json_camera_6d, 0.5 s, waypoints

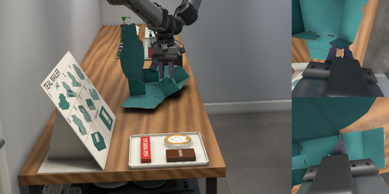R 34 -136 2059, -41 86 31, 26 -21 94, 0. L 83 -86 1815, 5 95 32, 96 4 -27, 26. Base. Camera 607, -5 -95 -32
{"right": {"position": [0.034, -0.136, 2.059], "rotation": [-0.873, -0.470, 0.131, 0.257, -0.214, 0.942], "gripper": 0.000}, "left": {"position": [0.083, -0.086, 1.815], "rotation": [0.265, -0.323, 0.908, 0.963, 0.043, -0.266], "gripper": 0.026}, "base": [0.000, 0.000, 0.000]}

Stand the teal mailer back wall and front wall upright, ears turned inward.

{"right": {"position": [0.038, -0.127, 2.060], "rotation": [-0.887, -0.440, 0.139, 0.257, -0.220, 0.941], "gripper": 0.000}, "left": {"position": [0.078, -0.073, 1.822], "rotation": [0.265, -0.323, 0.909, 0.963, 0.042, -0.266], "gripper": 0.026}, "base": [0.000, 0.000, 0.000]}
